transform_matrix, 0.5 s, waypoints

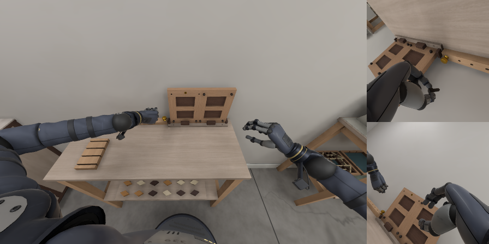R 477 -173 231, 47 73 -50, 27 42 87, 32, tips 15 24 124, 24 70 125, 6 70 126, -10 40 66, -22 39 60. L 583 294 168, 93 32 -20, -17 83 54, 2, tips 15 -34 124, 16 -58 126, 7 -44 68, -10 -41 60, -21 -40 55. Base. Head 12 47. Camera 128 16 617, 67 14 -73, 21 -98 0
right matrix: -0.842 0.267 0.469 0.477 0.540 0.420 0.730 -0.173 -0.002 0.867 -0.498 0.231; gripper: 0.032; thumb: 0.015 0.024 0.124; index: 0.024 0.070 0.125; middle: 0.006 0.070 0.126; ring: -0.010 0.040 0.066; little: -0.022 0.039 0.060
left matrix: -0.336 -0.167 0.927 0.583 0.466 0.826 0.318 0.294 -0.819 0.538 -0.199 0.168; gripper: 0.002; thumb: 0.015 -0.034 0.124; index: 0.016 -0.058 0.126; middle: 0.007 -0.044 0.068; ring: -0.010 -0.041 0.060; little: -0.021 -0.040 0.055
base: 0.000 0.000 0.000
head: 0.209 0.821

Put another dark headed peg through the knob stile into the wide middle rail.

right little: -0.021 0.039 0.059
left matrix: -0.017 -0.068 0.998 0.609 0.767 0.639 0.056 0.160 -0.642 0.766 0.041 0.204; gripper: 0.000; thumb: 0.016 -0.041 0.122; index: 0.017 -0.052 0.124; middle: 0.007 -0.044 0.067; ring: -0.011 -0.042 0.059; little: -0.021 -0.040 0.054
head: 0.211 0.820
